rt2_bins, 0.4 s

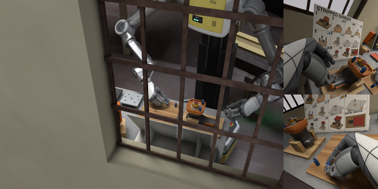R 506 -14 25, -33 72 -62, 91 42 0, 0, tips 16 37 134, 18 60 135, 7 47 76, -11 44 68. L 494 344 147, 7 -82 -57, -100 -8 0, 27, tips 15 -29 134, 24 -72 136, 6 -72 135, -11 -73 131. Base. Camera 1701 728 1358, -59 -45 -67, -58 81 -4

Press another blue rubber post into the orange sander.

0 128 128 150 128 128 130 255 128 128 128 128 128 128 128 128 125 128 129 124 128 128 128 128 128 128 189 128 128 128 128 128 128 128 128 128 128 128 128 128 128 128
